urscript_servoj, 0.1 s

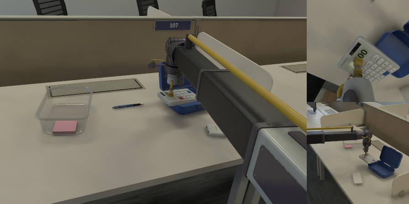R joints 57 89 244 228 0 -90 -68, 563 -801 95, 0 0 -100, 19 -98 0, 0. Torso joints 549. Camera 292 134 544, 31 -84 -44, -92 -37 7
servoj([1.0013, 1.5592, 0.244, 0.228, -0.0014, -1.5626, -1.1885])
rq_move(255)
set_torso([0.549])

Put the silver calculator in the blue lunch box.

servoj([1.0448, 1.5664, 0.266, 0.250, -0.0016, -1.5700, -1.2669])
